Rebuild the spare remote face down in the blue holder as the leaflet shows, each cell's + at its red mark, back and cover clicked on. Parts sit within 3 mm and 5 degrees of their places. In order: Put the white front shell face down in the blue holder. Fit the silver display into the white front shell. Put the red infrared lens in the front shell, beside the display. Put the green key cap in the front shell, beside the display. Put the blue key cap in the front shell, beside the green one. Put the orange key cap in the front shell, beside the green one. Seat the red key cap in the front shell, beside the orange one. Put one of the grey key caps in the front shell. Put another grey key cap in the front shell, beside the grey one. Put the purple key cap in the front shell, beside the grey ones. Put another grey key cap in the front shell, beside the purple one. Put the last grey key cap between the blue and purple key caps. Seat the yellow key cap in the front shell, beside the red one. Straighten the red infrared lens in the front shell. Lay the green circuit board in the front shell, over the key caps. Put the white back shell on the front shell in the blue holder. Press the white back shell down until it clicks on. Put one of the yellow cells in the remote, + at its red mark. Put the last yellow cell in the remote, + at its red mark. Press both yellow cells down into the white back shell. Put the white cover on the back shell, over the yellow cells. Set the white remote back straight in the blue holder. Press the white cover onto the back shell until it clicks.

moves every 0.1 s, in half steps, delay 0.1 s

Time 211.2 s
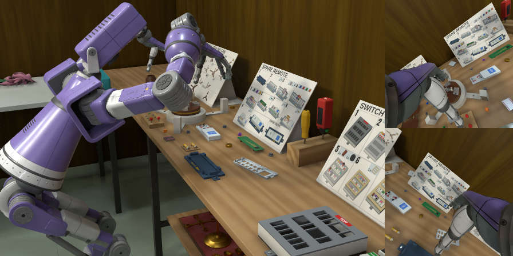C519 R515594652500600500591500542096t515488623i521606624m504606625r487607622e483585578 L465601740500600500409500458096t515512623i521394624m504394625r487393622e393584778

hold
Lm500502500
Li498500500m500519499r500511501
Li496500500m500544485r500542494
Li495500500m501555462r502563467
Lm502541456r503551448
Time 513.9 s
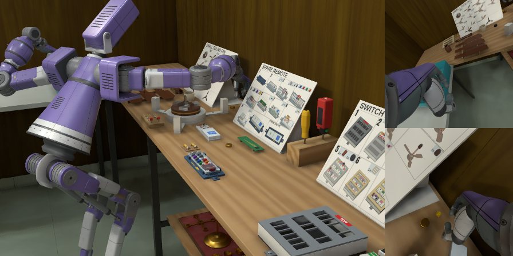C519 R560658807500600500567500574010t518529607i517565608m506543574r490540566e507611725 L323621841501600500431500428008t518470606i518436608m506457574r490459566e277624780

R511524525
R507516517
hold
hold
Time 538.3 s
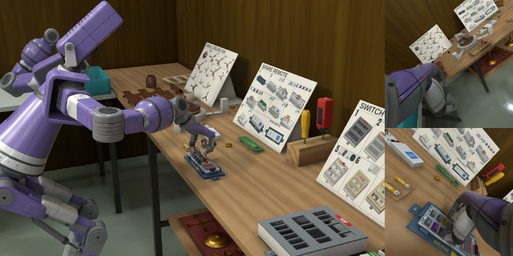C519 R507661641503599490593501535009t517530606i518562608m507544566r490542558e433610580 L360621804500600500404500473008t518470606i518436608m506457574r490459566e290624774

R507422478501532507500m500499507r500498507
R509434471501548510500m500500505r500499505
R511456467501562513500
R511480467502570514500r500500502e528494520
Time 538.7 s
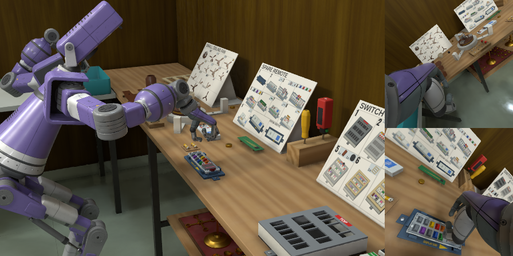C519 R508648636493599493600507504006t517531606i518563608m507543573r490540565e437608583 L360621804500600500404500473008t518470606i518436608m506457574r490459566e290624774

R511494467503572513500m499500501e526494520
R509500465506574513500e527494522
R509502465508576512500m500500501
R509500465509574510500
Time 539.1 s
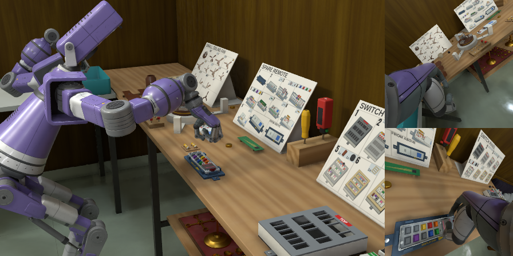C519 R510647629483598504587517454006t517532606i518563608m506543574r490540566e442607587 L360621804500600500404500473008t518470606i518436608m506457574r490459566e290624775

R508500466511574509500
R507508462511570506500
R507520459511566504500
R507542454510554502500
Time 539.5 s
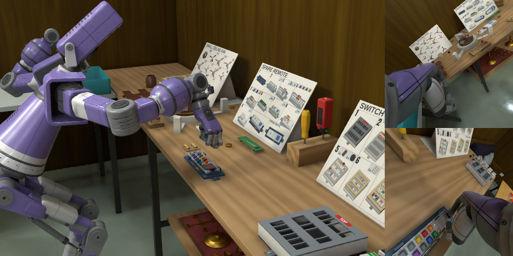C519 R511649622484596522553527420006t517531606i518563608m506543574r490540566e444608589 L360621804500600500404500473008t518470606i518436608m506457574r490459566e290624775

R509560450507542502500
R508560455504526502500
R506546468503514500500
R504526483
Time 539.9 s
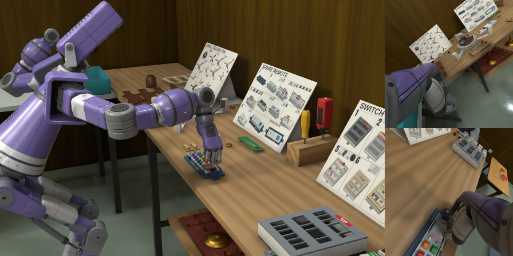C519 R513660614489595529534531411006t517531606i518563608m506543574r490540566e442611587 L360621804500600500404500473008t518470606i518436608m506457574r490459566e290624775

R500508494499502499500
hold
hold
R500502500t501502500i500498500
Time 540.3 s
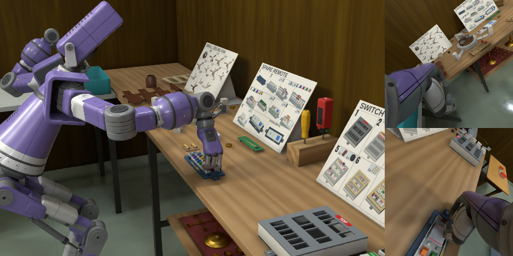C519 R513661613490595529533530411006t517531606i518563608m506543574r490540566e442611587 L360621804500600500404500473008t518470606i518436608m506457574r490459566e290624775

R500504500t501502499i500498499
R500510500t500501500i500498500
R500514500t500502499i500498499
R499516499t501504498i501496498m500500497r500500497
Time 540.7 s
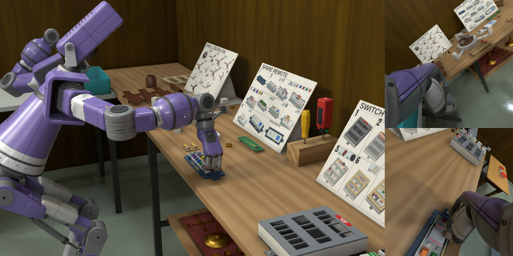C519 R513663613490595529533530411004t517533606i518561607m507543574r490540566e442612587 L360621804500600500404500473008t518470606i518436608m506457574r490459566e290624775

R499514499t501500500i500499500m500501500r499500500
R499514499501502501500t500499501i500501501m500500501r500500501
R500512500
R500508500500500500500t499499501
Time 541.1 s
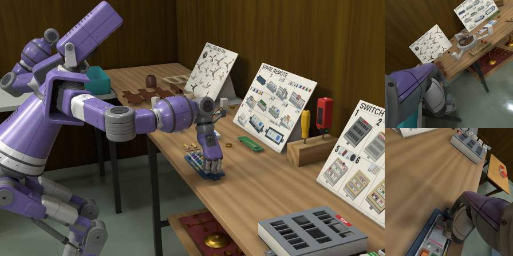C519 R513666613489595529532531411003t518534606i518560607m507543574r490540566e442612587 L360621804500600500404500473008t518470606i518436608m506457574r490459566e290624775

R500506500
R500504500
R500504500
hold
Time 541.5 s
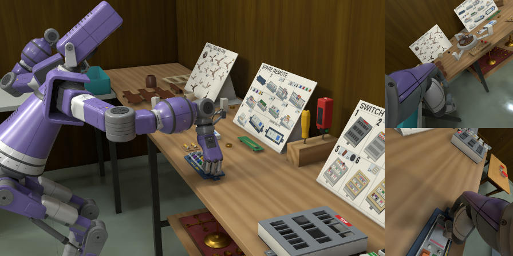C519 R513667613489595529533531411003t517534606i518560607m507543574r490540566e442612587 L360621804500600500404500473008t518470606i518436608m506457574r490459566e290624775

hold
Rt500503500i500498501
Rt500505500i500496501
hold
Ri500495501
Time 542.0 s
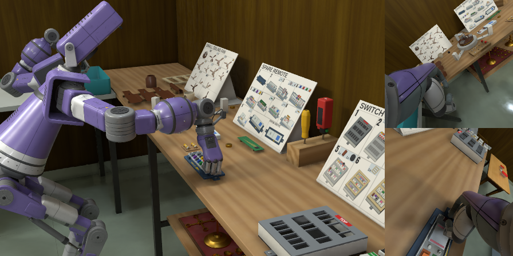C519 R513666613490595529533531411000t517536607i519557608m507543574r490540566e442612587 L360621804500600500404500473008t518470606i518436608m506457574r490459566e290624775

Rt500497499i500495500
Ri500495500
Rt500501499i500499499m500500499r500500499
Rt501505498i501498498m500500497r500500497
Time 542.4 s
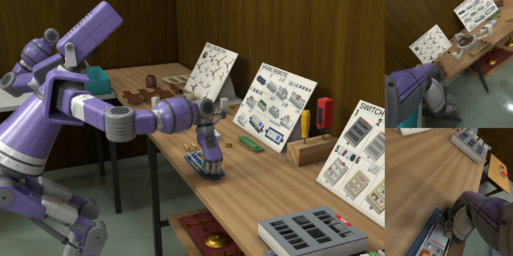C519 R513667613489595529533531411000t517534606i519552607m507543574r490540566e442612587 L360621804500600500404500473008t518470606i518436608m506457574r490459566e290624775

hold
Rm500500497r500500497
Rm500500497r500500497
Rt500503499m500500497r500500497
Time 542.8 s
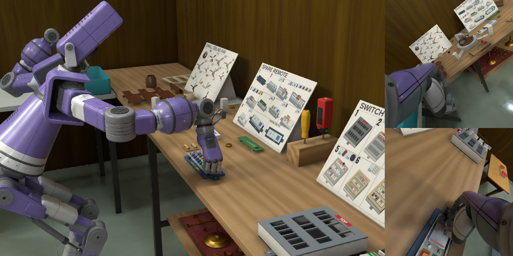C519 R513667613489595529533531411000t518536606i520553607m507543570r490540562e442612587 L360621804500600500404500473008t518470606i518436608m506457574r490459566e290624775

Rm500500497r500500497
hold
R500500500499500499500m500500497r500501498
R500498500496500498500
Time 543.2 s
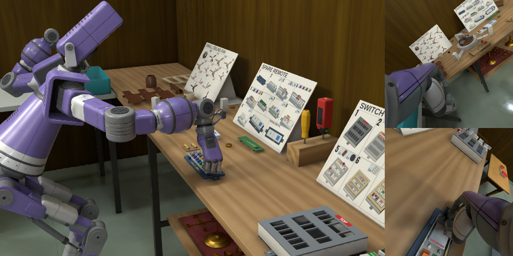C519 R513667613490595529533530411000t518536606i520553607m507543567r490541559e442612587 L360621804500600500404500473008t518470606i518436608m506457574r490459566e290624775

R500498500496500498500
R500498503494500500500t500504499i500497499m500501499r500501499
R500498503493500498500
R500498503490500495500
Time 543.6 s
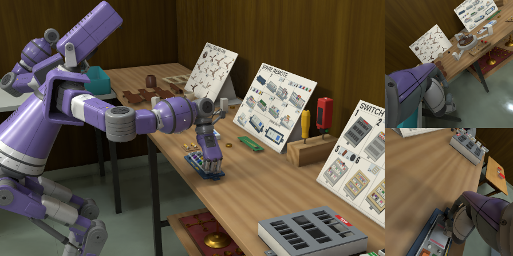C519 R513666613491596525533526409000t517536606i519553608m507544565r490542558e442613587 L360621804500600500404500473008t518470606i518436608m506457574r490459566e290624775

R500498500490500495500
R500500500489500496500
R499500501490500498500e503496503
R500500503492500497500t501504498i501496498
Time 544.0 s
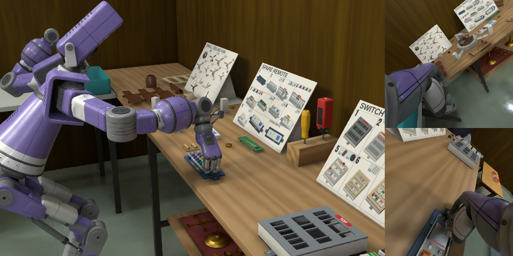C519 R513666612493598517534518408000t517537607i519553608m507544565r490542558e442612588 L360621804500600500404500473008t518470606i518436608m506457574r490459566e290624774

R500498503490500495500
R499500501489500496500
R500500500489500496500
R501500501489500496500
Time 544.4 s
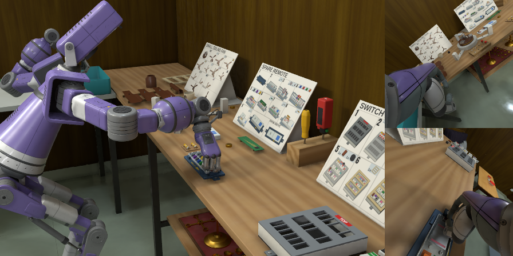C519 R513666612496599510534511407000t518537607i520553608m507544565r490542558e443612588 L360621804500600500404500473008t518470606i518436608m506457574r490459566e290624774

R501500501492500497500
R499500501492500497500
R499500501489500496500
R499500501489500496500
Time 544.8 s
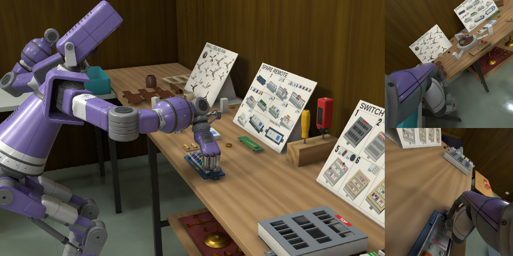C519 R513666612499600503534504406000t518537607i520553608m507544565r490542558e444613589 L360621804500600500404500473008t518470606i518436608m506457574r490459566e290624774

R501500501489500496500
R500500500492500497500
R500500500492500497500
R499500501490500495500
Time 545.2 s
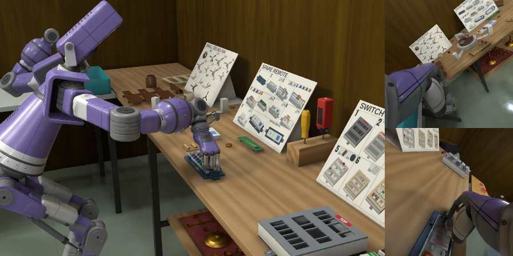C519 R513666612501600497534496406000t518537607i520553608m507544565r490542558e445613590 L360621804500600500404500473008t518470606i518436608m506457574r490459566e290624774

R499500501489500496500
R499500501489500496500
R501500501489500496500
R501500501492500497500
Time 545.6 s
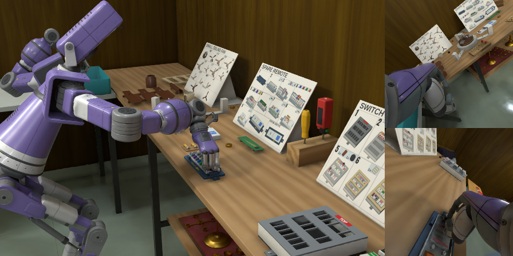C519 R513666612504599489534488407000t518537607i520553608m507544565r490542558e446614591 L360621804500600500404500473008t518470606i518436608m506457574r490459566e290624774

R500500500492500497500
R499500501492500497500
hold
R500500500
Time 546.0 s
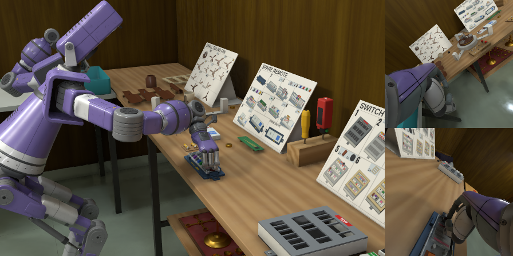C519 R513666613506598484534483407000t518537607i520553608m507544565r490542558e447615592 L360621804500600500404500473008t518470606i518436608m506457574r490459566e290624774

hold
hold
R500502500
hold
R500504500
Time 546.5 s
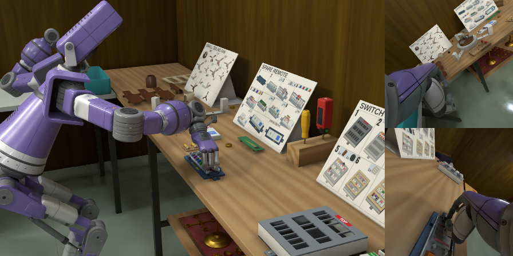C519 R513666612506598484534483407000t518537607i520553608m507544565r490542558e447615592 L360621804500600500404500473008t518470606i518436608m506457574r490459566e290624774

hold
R500504500
hold
hold
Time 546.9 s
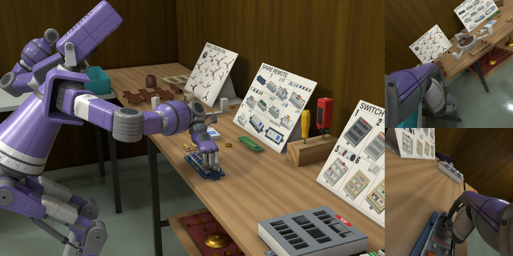C519 R513666612506598484534483407000t518537606i520553608m507544565r490542558e447615592 L360621804500600500404500473008t518470606i518436608m506457574r490459566e290624774

hold
hold
R500500500t500503499i500497499
R500498500t500501500i500499500
Rt500499500i500501500
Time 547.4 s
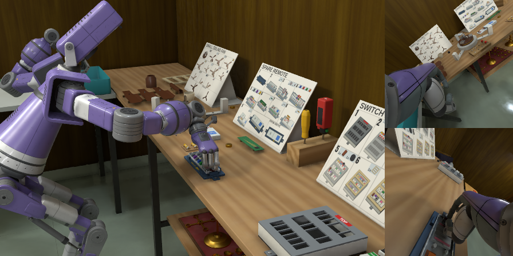C519 R513666612506599484534483407000t518537607i520553608m507544565r490542558e447615592 L360621804500600500404500473008t518470606i518436608m506457574r490459566e290624774

Rt500498500i500502500
Rt500497500i500503500
Rt500495500i499507500m500499503r500499503
Rt500498500m500500506r500499505
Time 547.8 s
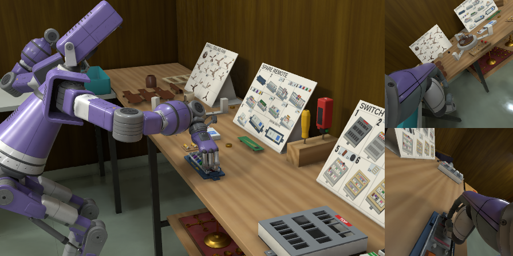C519 R513666612506598484534483407000t517535606i520556608m507544565r490542558e447615592 L360621804500600500404500473008t518470606i518436608m506457574r490459566e290624774

Rm500500506r500499505
hold
hold
hold
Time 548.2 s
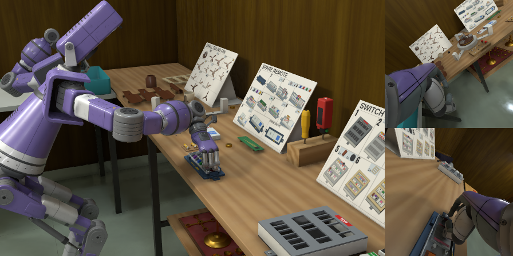C519 R513666612506598484534483407005t517533606i519561608m507544571r490541563e447615592 L360621804500600500404500473008t518470606i518436608m506457574r490459566e290624774

Rt500499500
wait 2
R500494500
R501486501
R501466504500496500500r500500501e499482496
R501448507501488501500m500500502r500499502
R501432513501472501500t500501500
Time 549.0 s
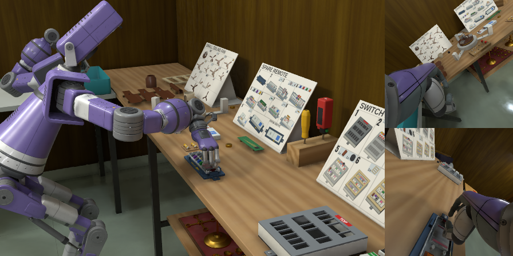C519 R513661613507598484536483408005t517532606i519561608m507544571r490541564e446612591 L360621804500600500404500473008t518470606i518436608m506457574r490459566e290624775

R503428519503456503500r500500502
R504442520505442503500m500500501
R505464517505432503500
R503484513504426504500
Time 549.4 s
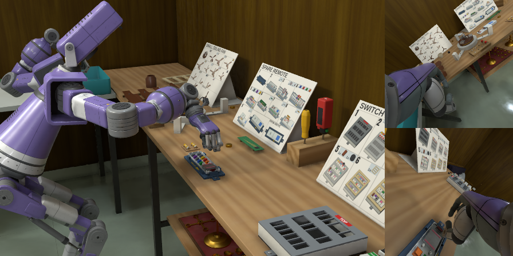C519 R514648617509599489564486425004t517533606i519561608m507544574r490540566e440608585 L360621804500600500404500473008t518470606i518436608m506457574r490459566e290624775

R502496511504424504500
R501500510504426504500
R504502510505424506500
R504500510504426507500
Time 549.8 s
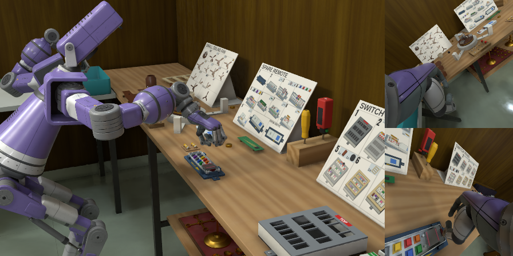C519 R514647620509599496594490468004t517533606i519561608m507544574r490541566e429607578 L360621804500600500404500473008t518470606i518436608m506457574r490459566e290624775

R504502510502426506500
R504500510501424504500
R504500510500426506500
R505502512500426506500
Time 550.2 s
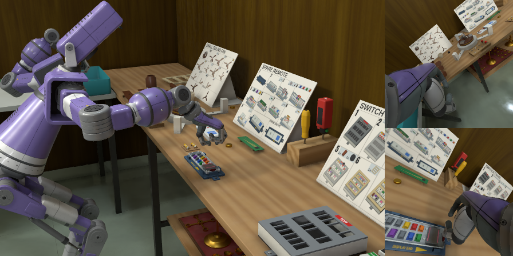C519 R515647622506600500598494521004t517533606i519561608m507544574r490541566e426607576 L360621804500600500404500473008t518470606i518436608m506457574r490459566e290624775

R506510516500428506500
R506526522498434504500
R507542529498440504500e540506521
R507548529498458504500e534504521
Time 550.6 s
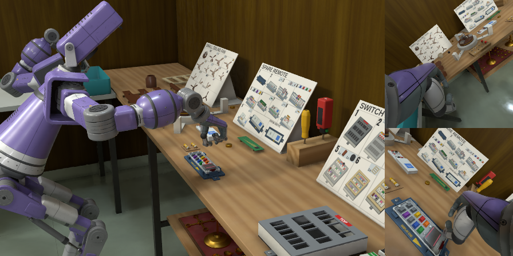C519 R516650626501600501576498565004t517533606i519561608m507544574r490541566e432608579 L360621804500600500404500473008t518470606i518436608m506457574r490459566e290624775

R506540522499474501500
R502526511497488500500
hold
R500502500500500500500
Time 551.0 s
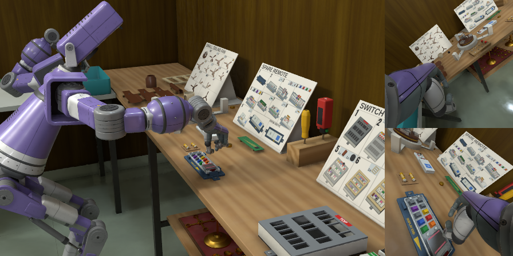C519 R517657630500600499564500577004t517533606i519561608m507544574r490541566e435609582 L360621804500600500404500473008t518470606i518436608m506457574r490459566e290624775

hold
hold
R505482506500502500500t500497500i499503499
R510466515500506500500t499492500i498508499
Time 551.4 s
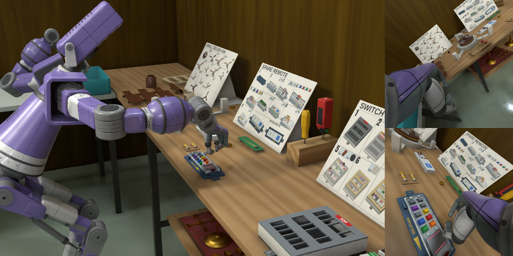C519 R517656630500600500564500576005t517533606i518561608m507544574r490541566e435609582 L360621804500600500404500473008t518470606i518436608m506457574r490459566e290624775

R526452536500514500500t499486500i498513499
R543452558500522500500t498487502i498514500
R562466582500530500500t498490501
R572484597500536500500t499495500
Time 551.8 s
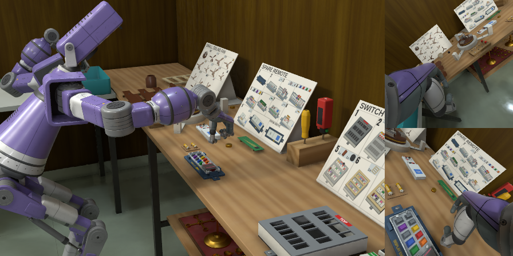C519 R525647641500600500575500566027t516518608i516577607m507544574r490541566e444607589 L360621804500600500404500473008t518470606i518436608m506457574r490459566e290624775

R580496608500540500500
R581504607499538499500
R579522604500534497500e567496606
R571540592500528497500
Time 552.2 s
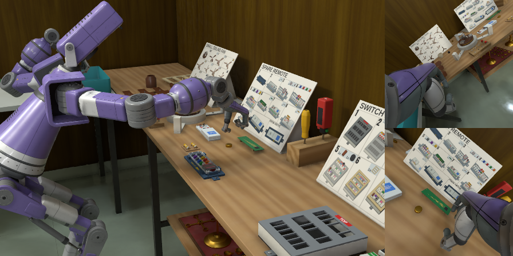C519 R542648662499600500590501545030t515516607i516578607m507544574r490541566e459607609 L360621804500600500404500473008t518470606i518436608m506457574r490459566e290624775

R560562580500520497500
R550578565499512499500
R537570548
R524550530
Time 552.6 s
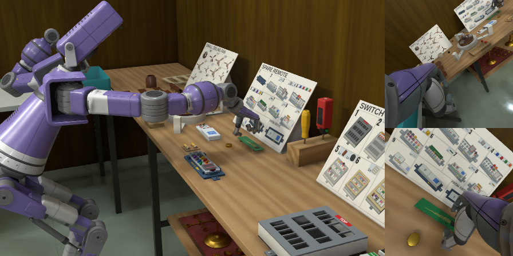C519 R552661677499600500594501535030t515516607i516578607m507544574r490541566e467612628 L360621804500600500404500473008t518470606i518436608m506457574r490459566e290624774

R511526512500502497500
hold
hold
hold
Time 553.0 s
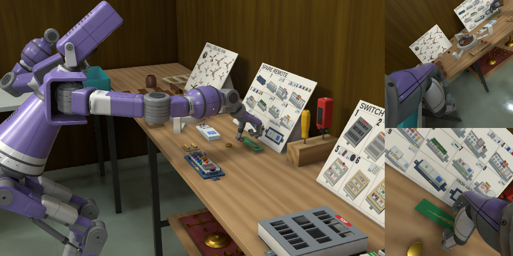C519 R554665678500600500594500535030t515516607i516578607m507544574r490541566e467613631 L360621804500600500404500473008t518470606i518436608m506457574r490459566e290624774

R507516507
R510530515
R509534516497500500500
R505526509
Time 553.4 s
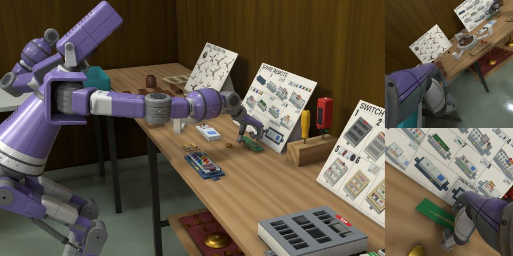C519 R555669680500600500594500535030t515516607i516578607m507544574r490541566e468616635 L360621804500600500404500473008t518470606i518436608m506457574r490459566e290624774

hold
hold
R501500499
hold
hold
